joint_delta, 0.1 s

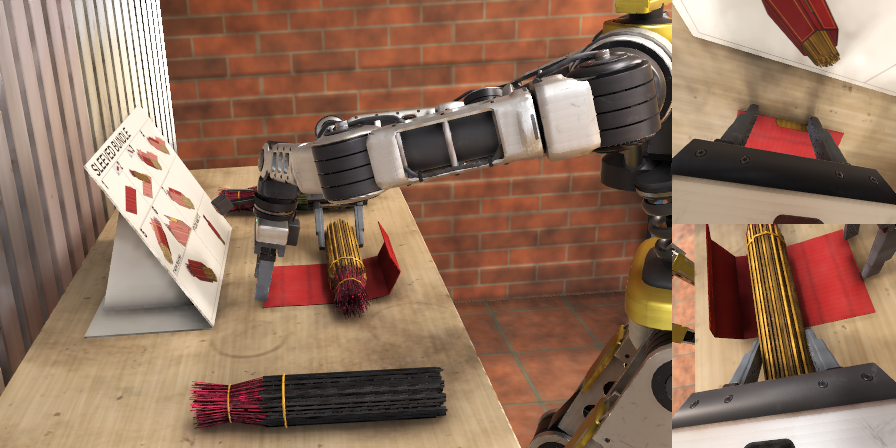R joints 61 11 -54 42 -92 91 -97, 520 -51 31, -30 55 -78, 87 48 0, 57. L joints 76 18 -93 63 -111 72 81, 582 125 19, 22 8 -97, 51 -86 4, 70. Torso joints 406. Base. Camera -47 1108 544, 42 -84 -35, -90 -43 -5

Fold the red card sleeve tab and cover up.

R497498498496497496497473 L506462501439512508459500 B500500500
